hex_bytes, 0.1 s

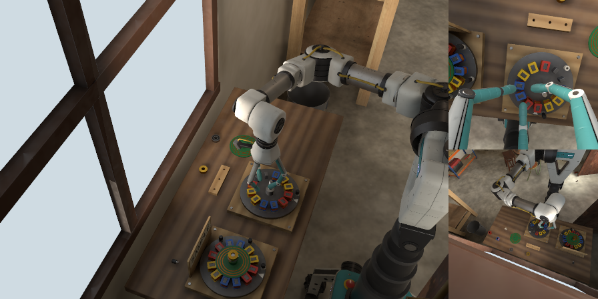R 114 1249 892, 1 100 0, 70 0 72, 32, tips 0 -22 199, 20 11 199, -20 11 200. Base. Camera 1386, 0 77 64, 100 0 0

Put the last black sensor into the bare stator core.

7F67E8800800800800D1180080080080080080080080080081E8E2894
